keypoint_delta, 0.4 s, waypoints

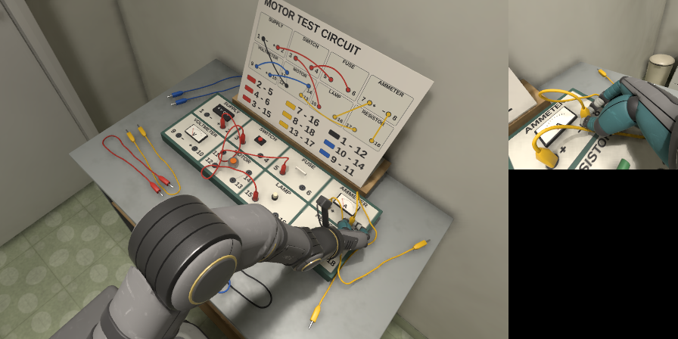R 254 693 304, 22 64 74, 92 11 -37, 0, tips 12 30 104, 14 47 105, 6 38 53. Base. Camera 744, 4 84 54, 100 -4 0

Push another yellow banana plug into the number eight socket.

R499501501496501501504502497t501499499i499502499m500498506 B500500500
